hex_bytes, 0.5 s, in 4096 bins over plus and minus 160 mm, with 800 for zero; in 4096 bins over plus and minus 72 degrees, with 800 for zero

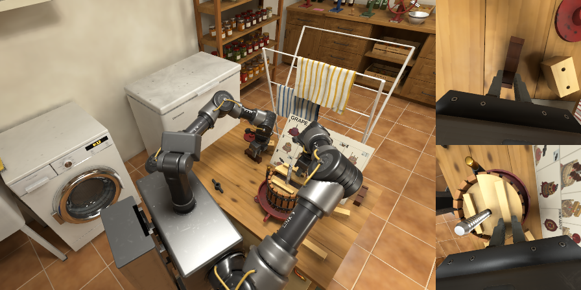R 303 830 702, -14 98 13, 69 0 72, 15. L 154 991 986, -13 98 15, 77 0 64, 24. Base. Camera 1825, -4 68 73, 100 6 0

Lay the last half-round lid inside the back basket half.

7E17D68618088127F3FFF800800800800800800C80800800800
